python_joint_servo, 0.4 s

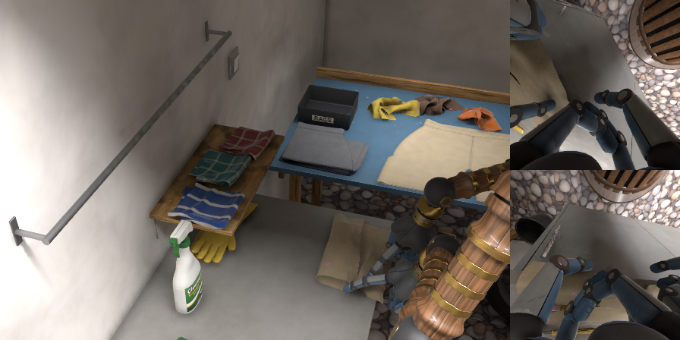R joints -40 -38 10 119 3 -63 -24, 331 -163 895, 29 12 -95, 51 82 26, 114, tips 0 -20 177, -25 0 112, 0 114 177, 17 0 145. L joints 51 35 -146 109 -6 -76 112, 327 -23 887, 40 -11 -91, -91 -20 -37, 114, tips 0 12 177, -26 0 110, 0 -122 173, 17 0 141. Torso joints 666. Base. Camera 279 1205 2206, 27 -76 -59, -95 -32 -1
right.servo_j([-0.707, -0.657, 0.178, 2.071, 0.056, -1.104, -0.427])
right.gripper.move(0.114)
right.move_thumb(0.000, -0.020, 0.177)
right.move_index(-0.025, 0.000, 0.112)
right.move_middle(0.000, 0.114, 0.177)
right.move_ring(0.017, 0.000, 0.145)
left.servo_j([0.894, 0.618, -2.547, 1.906, -0.098, -1.335, 1.948])
left.gripper.move(0.114)
left.move_thumb(0.000, 0.012, 0.177)
left.move_index(-0.026, 0.000, 0.110)
left.move_middle(0.000, -0.122, 0.173)
left.move_ring(0.017, 0.000, 0.141)
torso.move(0.666)
base.move(0.000, 0.000, 0.000)

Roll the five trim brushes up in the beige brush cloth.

right.servo_j([-0.706, -0.655, 0.178, 2.070, 0.054, -1.109, -0.426])
right.gripper.move(0.113)
right.move_index(-0.026, 0.000, 0.114)
right.move_middle(0.000, 0.113, 0.178)
right.move_ring(0.025, 0.000, 0.134)
left.servo_j([0.892, 0.619, -2.533, 1.902, -0.090, -1.330, 1.937])
left.move_thumb(0.000, 0.011, 0.177)
left.move_index(-0.026, 0.000, 0.113)
left.move_ring(0.024, 0.000, 0.130)
